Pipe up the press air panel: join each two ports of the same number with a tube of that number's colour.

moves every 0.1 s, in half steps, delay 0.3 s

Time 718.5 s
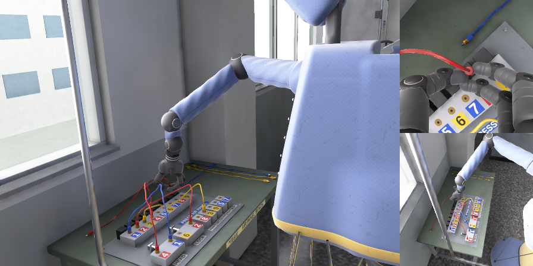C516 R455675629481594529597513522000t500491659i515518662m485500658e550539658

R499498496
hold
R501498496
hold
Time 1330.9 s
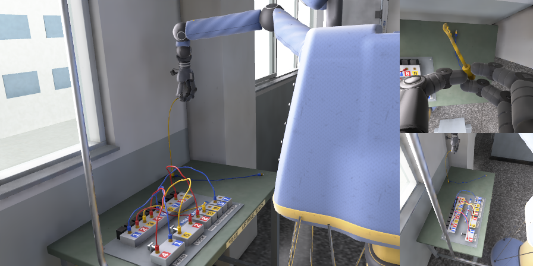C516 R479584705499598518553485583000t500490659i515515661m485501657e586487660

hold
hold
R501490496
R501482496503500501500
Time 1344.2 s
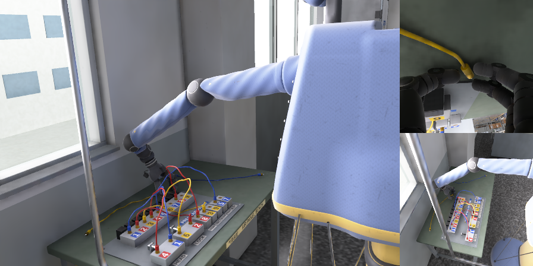C516 R455695657546589499540480590019t500479658i515520660m485521660e502561616

Rm500495500
Rt500504501m500495500
Rt500503500i500496501m500495500
Rt500503500i500496501m500495500
Rt500503500i500496501m500495500
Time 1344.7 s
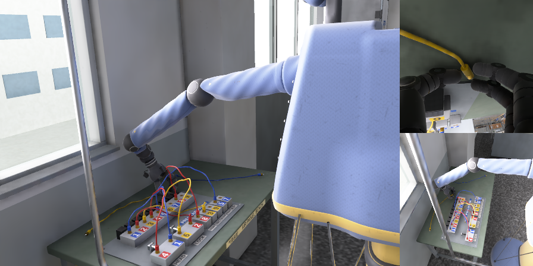C516 R455695657546589499540480590013t500482658i515518659m485517660e502561616

Rt500503500i500496501m500495500
Rt500504500i500496501m500495500
Rt500499500i500496501m500496500
Rt500506495i500494497m500494496
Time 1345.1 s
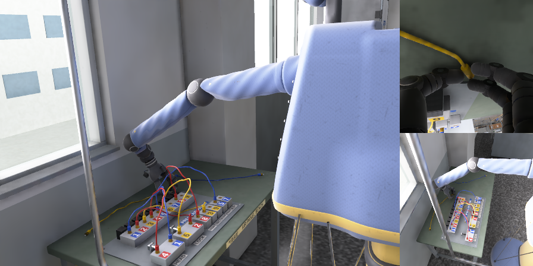C516 R455695658546589499540480590005t500486659i515516659m485511660e502561616

Rt500515489i500487493m500489492
Rt500521484i500482489m500486489
Rt500519486m500491495
Rt500518488i500480490m500490495
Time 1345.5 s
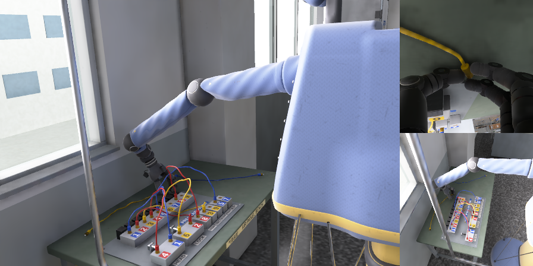C516 R455695658546589499540480590001t500487658i515515659m485506658e502561616

Ri500479490
Rm500490494
Rt500518487i500479489
hold
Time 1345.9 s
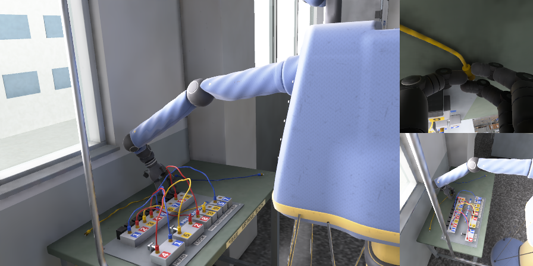C516 R455695658546589499540480590000t500490657i515516659m485501656e502561616

hold
R506492494499502503500t500515490i500482492m500493496
R504478492500504506500t500512492i500484493m500495497
R500466494500510515500t500510494i500486494m500497498
R495460489499514523500t500507495i500489495m500500499e563436581
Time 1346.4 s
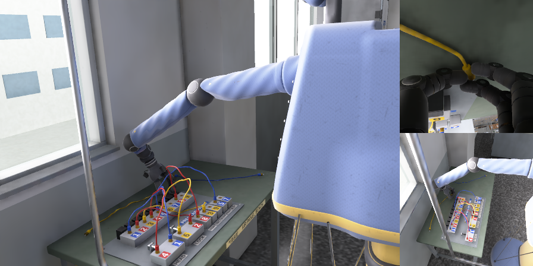C516 R455695657546589499540480590000t500491657i515516659m485500656e503559618

R490456488499518530500t500506496i500490495e580438588
R486458483500522534500t500507495i500489494m500499499
R488460483502524535500t500508495i500488494m500498499
R491466478503526537500
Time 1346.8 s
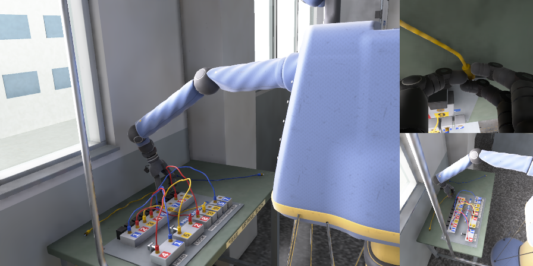C516 R453689656534594496549486586000t500490658i515515660m485501656e517544636

R493474471506528540500
R499482465507532542500
R501486462509534541500t500507495
R503488463511534541500
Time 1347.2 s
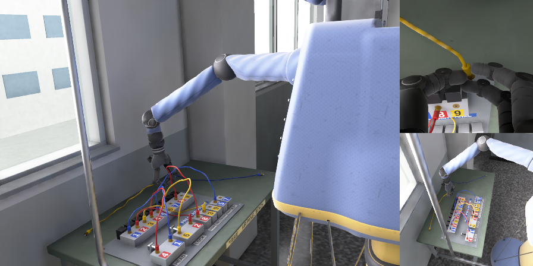C516 R450681652507600496566499575000t500490658i515515660m485501656e542537654

R501490468511528534500
R501492477510520524500
R500494485504510513500t500506497i500490495m500499500
Rt500505497m500501500
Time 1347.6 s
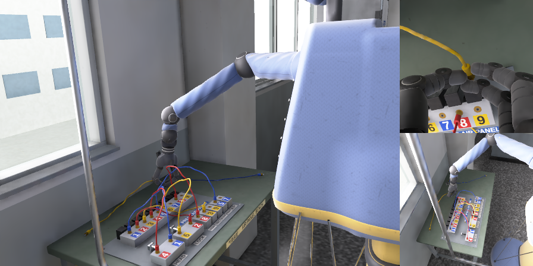C516 R449679645478597506580515558000t500490658i515515660m485501656e562539663

Rt500504497i500491495
hold
R503500497
R512512492
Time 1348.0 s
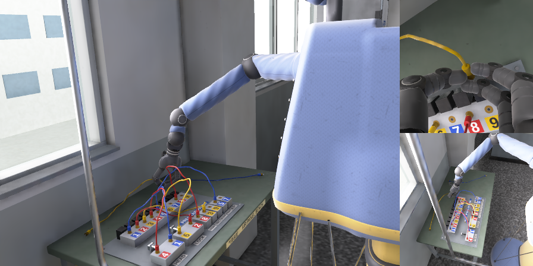C516 R449678643470595510583520553000t500489658i515515660m485502656e565540665

R522524489
R520520490
R514508491
R510502493e498500501
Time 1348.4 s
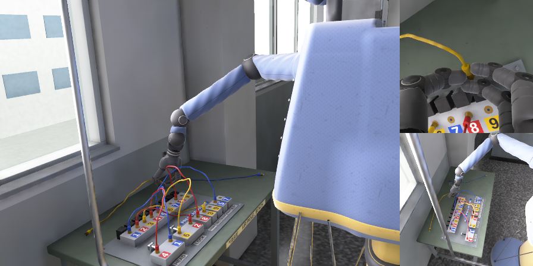C516 R451681643470595510583520553000t500489658i515515660m485502656e566542665

R508498493e497498499
R506496494i500491495
R506500494t500506497i500490495m500499500
R508500493t500508496i500489494m500498500
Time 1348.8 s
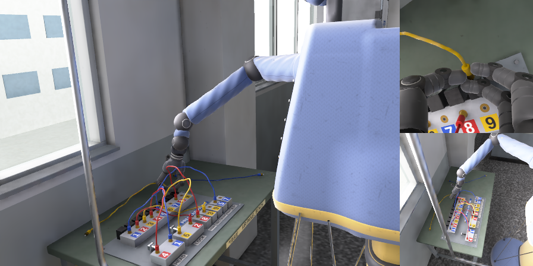C516 R453683641470595510582520553000t500489658i515515660m485502656e567542665

R510496493
R510494493t500509495i500488494m500498499
R510492491m500498499
R508492491
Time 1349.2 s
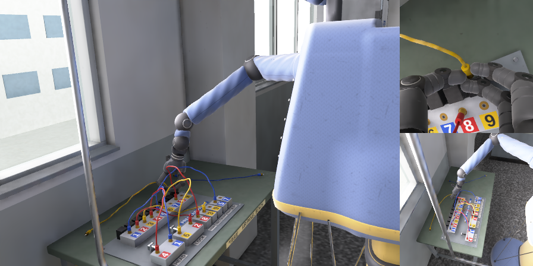C516 R454683641470595510582520553000t500488659i515515660m485501657e568542665

R506492492
R506494494
hold
hold
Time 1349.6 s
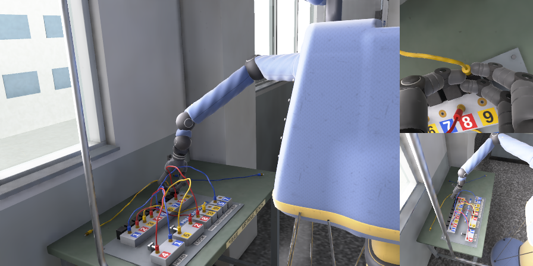C516 R456682640470595510582521553000t500488659i515515660m485501657e569542666

R501496496
hold
hold
R501496497t500509494m500499499
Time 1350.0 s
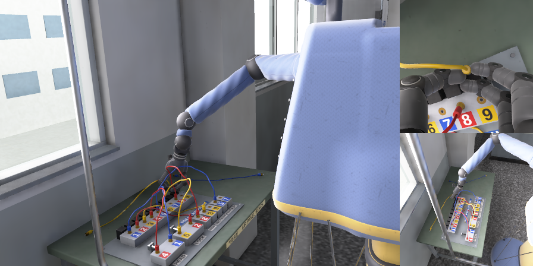C516 R456682640470595510582521553000t500488660i515515660m485501657e569542666

Rt500510494m500498499
Rt500509494i500488493m500499499
Rt500508495i500489494m500500499
Rt500505497i500492496m500502501
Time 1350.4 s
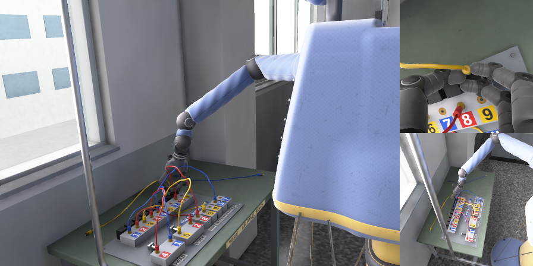C516 R456682640470595510582521553000t500488660i515515660m485501657e569542666

Rt500504497m500503501
hold
hold
R501494497
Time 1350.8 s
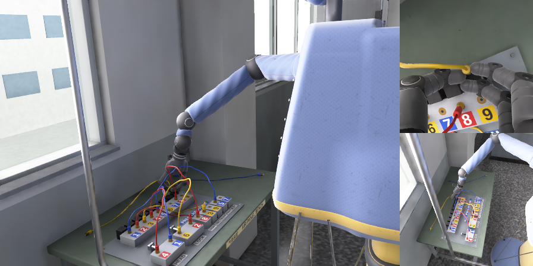C516 R456682640470595510582521553000t500487660i515515660m485502657e569542666

R501492496
R503492495
hold
R505496496
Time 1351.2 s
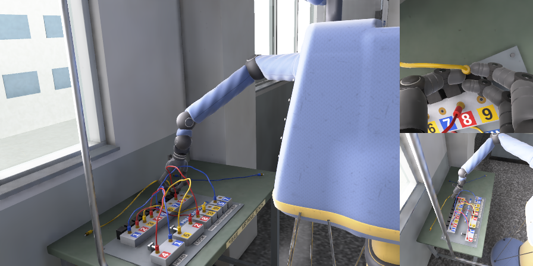C516 R456682640470595510582521553000t500487660i515515660m485504658e570541666

hold
hold
hold
hold
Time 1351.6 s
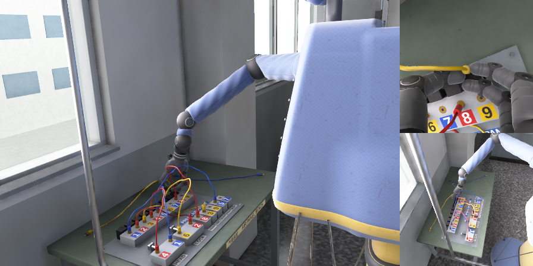C516 R457681639470595510582521553000t500487660i515515660m485504658e570541666

hold
Rt500507496i500492496m500499500
Rt500510494i500490494m500496498
Rt500512492i500488493m500495497
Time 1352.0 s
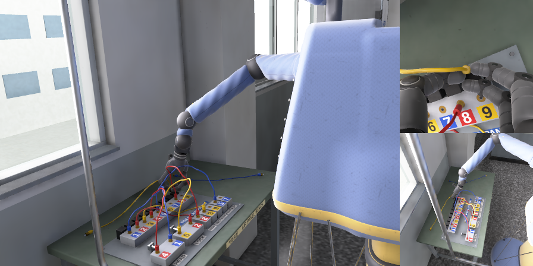C516 R457681639470595510582521553000t500487660i515515660m485504658e570541666

R503496495t500514491i500486492m500494496
Rt500516489i500484491m500494496
Rt500518488i500482490m500493496
Rt500520486i500481488m500492495
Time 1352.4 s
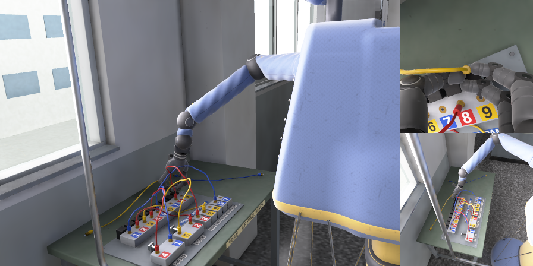C516 R457681639470595510582521553000t500487660i515515660m485501656e570541666

Rt500522484i500479487m500491494
hold
Ri500477486m500490493
R503494497t500522483
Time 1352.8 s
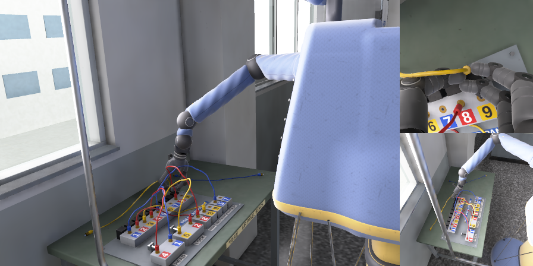C516 R457681639470595510582521553000t500488660i515516660m485499656e570541666

R503490497
R501484497
R503480497500502500500t500523482i500478488
R506484494504512501500
R508488493508522500500t500521485i500480490m500492495
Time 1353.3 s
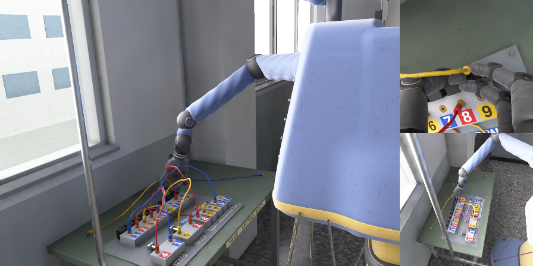C516 R457680639470595510582521553000t500488660i515516661m485499656e570541666

R508490493510528499500t500516489i500483492m500495497
R510490493510532499500t500513491i500485493m500497498
R512492492510532499500t500513491i500485493
R512492492512532498500t500515489i500483491m500494496
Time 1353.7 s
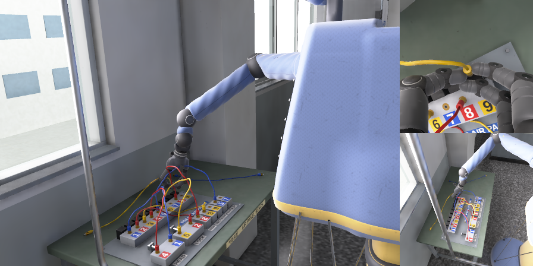C516 R458677639471594517588519544000t500490659i515516661m485499657e568540666

R510492493510526497500t500517487i500481490m500492495
R506492494508518498500t500519486i500480489m500491494e464498484
R503494497506510498500
hold
